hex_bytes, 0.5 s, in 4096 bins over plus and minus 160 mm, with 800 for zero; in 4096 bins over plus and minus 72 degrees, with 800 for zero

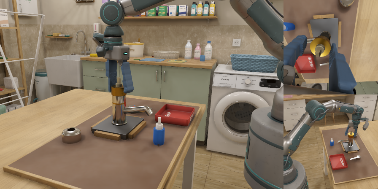R -97 196 797, 0 100 -1, -74 0 67, 66. Camera 354, 0 26 96, 100 -1 0

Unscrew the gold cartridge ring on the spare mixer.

7EE7F580880180286EB5B
